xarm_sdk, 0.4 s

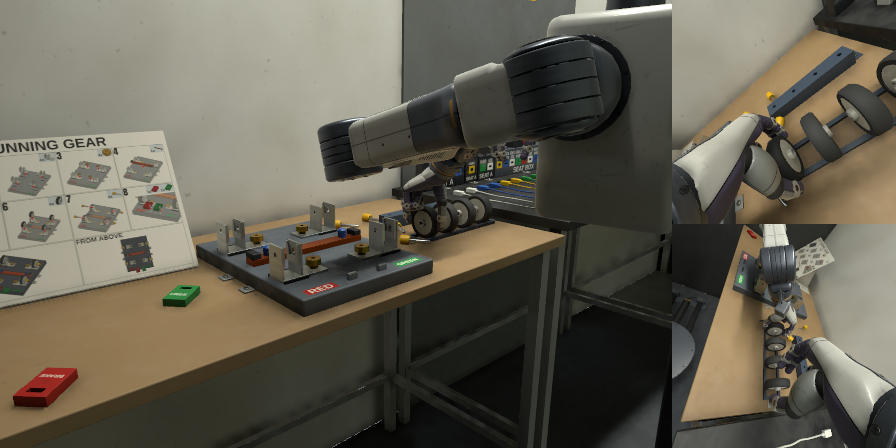R 369 -355 1001, 0 0 -100, 58 82 0, 40, tips 15 19 124, 24 74 126, 6 74 125, -10 40 66, -22 39 59. L 478 -155 861, 0 0 -100, -99 15 0, 69, tips 15 -4 125, 24 -87 125, 6 -88 125, -10 -41 64, -21 -39 58. Base. Camera -167 830 1164, 66 -70 -25, -73 -68 -2
right.set_servo_cartesian([369.2, -354.7, 1000.6, -180.0, 0.0, 144.9])
right.set_gripper_position(355)
right.move_thumb(14.6, 19.1, 124.5)
right.move_index(23.9, 74.1, 125.7)
right.move_middle(6.1, 74.3, 125.4)
right.move_ring(-9.9, 40.3, 65.7)
right.move_little(-21.6, 39.0, 59.4)
left.set_servo_cartesian([478.1, -155.4, 861.4, -179.9, 0.0, -98.8])
left.set_gripper_position(608)
left.move_thumb(15.3, -4.1, 124.5)
left.move_index(23.6, -87.3, 125.5)
left.move_middle(6.2, -88.3, 125.1)
left.move_ring(-9.5, -40.6, 63.5)
left.move_little(-20.9, -39.1, 57.6)
base.move(0.0, 0.0, 0.0)

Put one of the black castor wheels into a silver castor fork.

right.set_servo_cartesian([369.1, -354.7, 1000.7, -180.0, 0.1, 144.9])
right.set_gripper_position(357)
right.move_thumb(14.5, 18.8, 124.4)
right.move_index(23.9, 74.0, 125.7)
right.move_middle(6.1, 74.6, 125.4)
right.move_ring(-10.0, 40.4, 65.7)
right.move_little(-21.1, 39.2, 59.4)
left.set_servo_cartesian([489.5, -131.9, 909.2, -179.9, -0.1, -98.8])
left.set_gripper_position(461)
left.move_thumb(15.3, -22.1, 124.5)
left.move_index(23.6, -77.3, 125.5)
left.move_middle(6.2, -77.3, 124.1)
left.move_ring(-9.5, -40.5, 59.3)
left.move_little(-20.8, -40.1, 54.2)
